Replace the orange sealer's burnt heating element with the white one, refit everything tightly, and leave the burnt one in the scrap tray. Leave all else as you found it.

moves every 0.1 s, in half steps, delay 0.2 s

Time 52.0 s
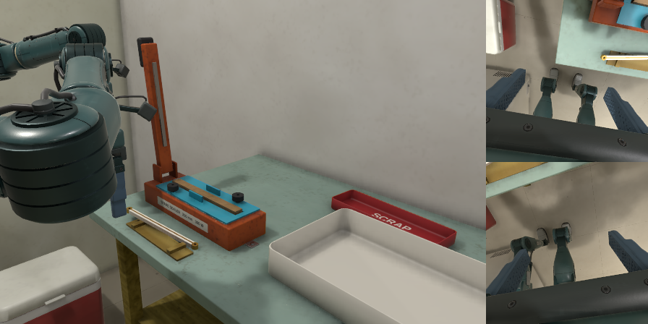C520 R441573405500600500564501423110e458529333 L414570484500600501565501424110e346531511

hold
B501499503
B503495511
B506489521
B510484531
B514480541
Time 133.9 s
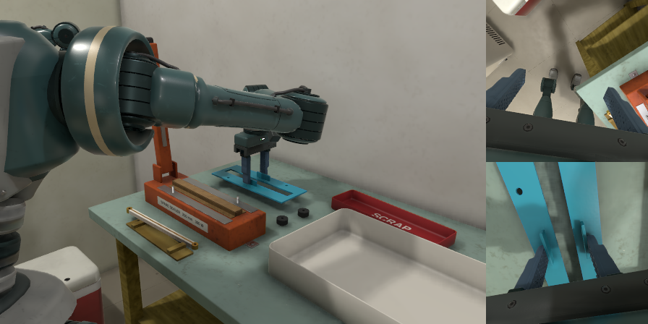C520 R506605507500600500427500431053e523545434 L391570513500600501599501488110e323530487

R498512500
hold
hold
hold
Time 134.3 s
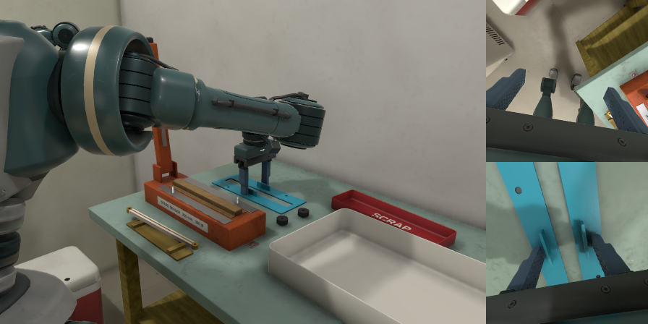C520 R506613507500600500427500431067e523548434 L391570513500600501599500488110e323530487

hold
R500482500
R500462500
R500438500
R500420500
R500408498
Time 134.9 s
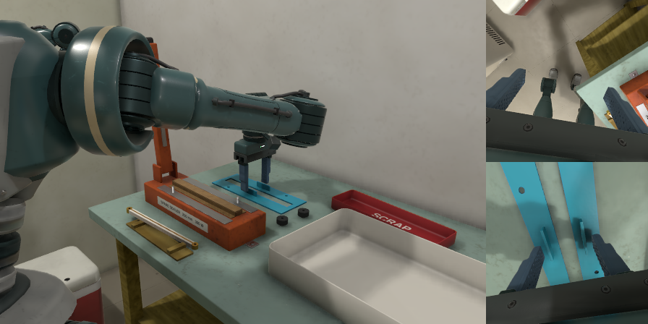C520 R506609507500600500427500432067e523546434 L391570513500600501599501488110e323530487

R495408493500502500468
R476424470
R459444447
R448470431
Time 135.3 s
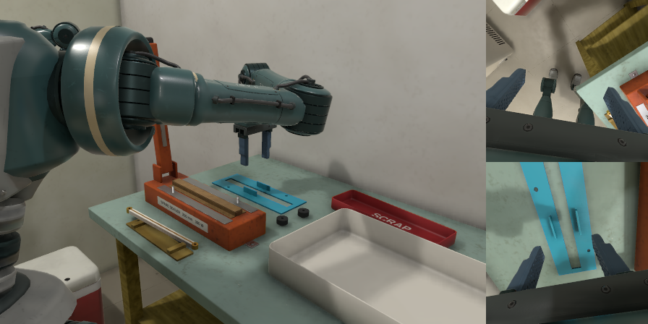C520 R506590506500600500427500432063e525540433 L391570513500600501599501488110e323530487

R440490424
R435500419
R437500419
R440500422498500502500
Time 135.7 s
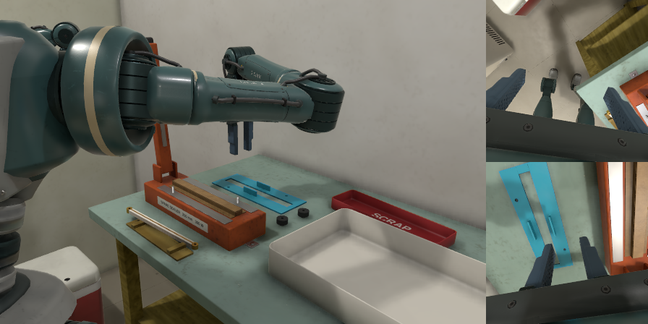C520 R495581492500600501427500432035e529538425 L391570513500600500599500488110e323530487

R440500424e506490478
R449500437
R462500452
R479502474
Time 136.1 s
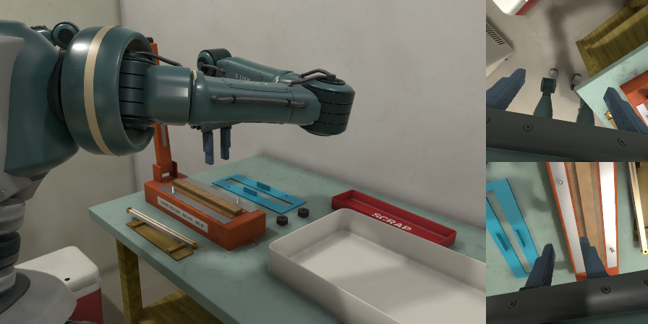C520 R482581475500600500427500432035e531536419 L391570513500600500599500488110e323530487

R492500491
hold
hold
R500516500500500500496
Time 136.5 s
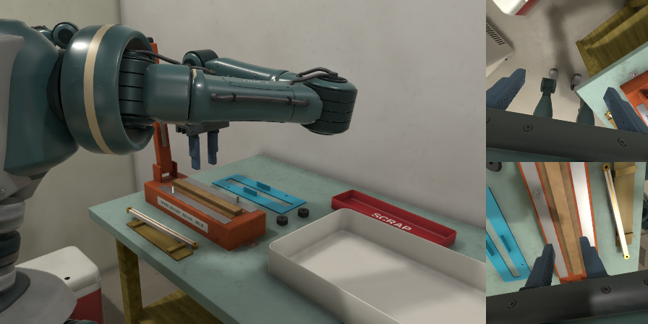C520 R476581468500600500427500432035e531536418 L391570513500600501599500488110e323530487

R500536500
R500552500
R500558500500500502500
R500554500
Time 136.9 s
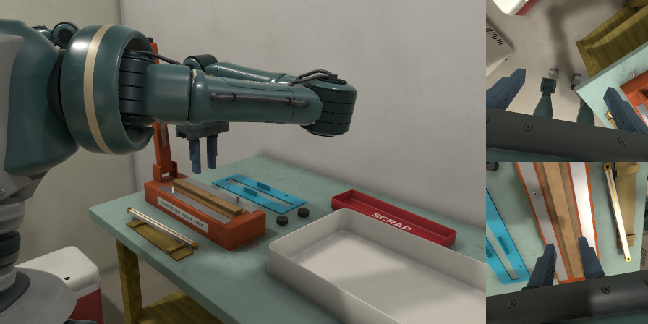C520 R476585468500600500427500432031e531537417 L391570513500600501599500488110e323530487

R500544500
R498532500
R498522500
hold
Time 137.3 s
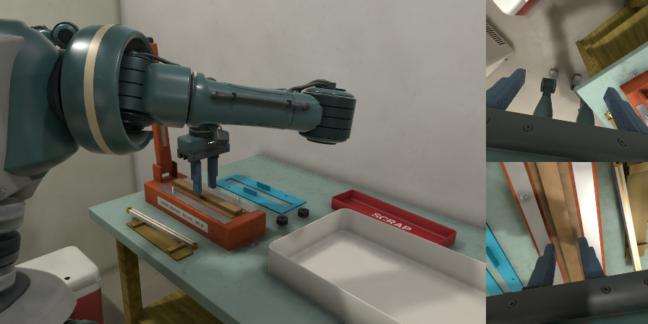C520 R476597468499600500427499432031e531540416 L391570513500600501599500488110e323530487

R500502500
R500500500
R500500500500500500484
hold
hold
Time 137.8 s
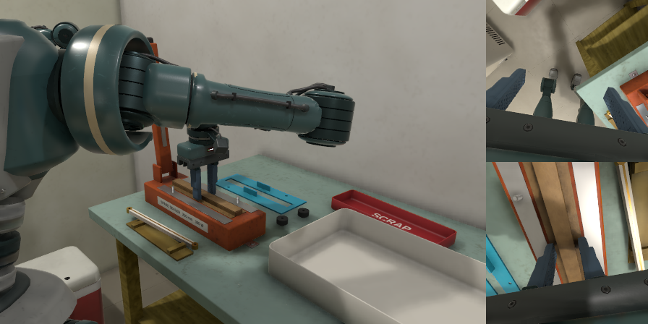C520 R476600468499600500427499432031e531541416 L391570513500600501599500488110e323530487

hold
hold
R500500500500500500494
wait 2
R500486500
R500472500
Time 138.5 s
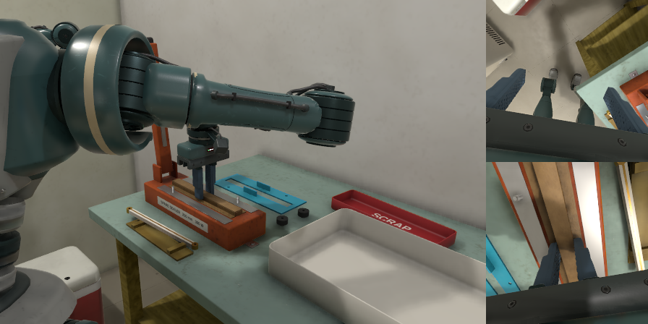C520 R476600468499600500427499432020e531541416 L391570513500600501599500488110e323530487

R502460500
R505454505
R527460525
R550472547
